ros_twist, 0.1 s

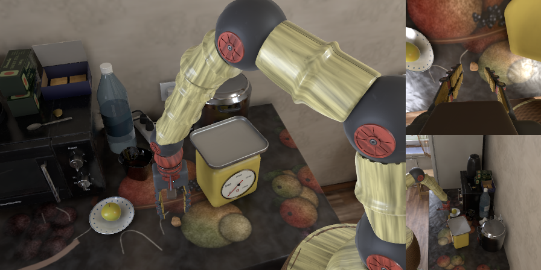R 554 -67 85, 0 1 -100, -75 -67 0, 60. Camera 125 420 976, 40 -61 -68, -84 -54 -1

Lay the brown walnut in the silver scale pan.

twist: {linear: {x: -0.007, y: 0.001, z: -0.036}, angular: {x: 0.00, y: 0.00, z: 0.00}}
gripper: {position: 0.060}
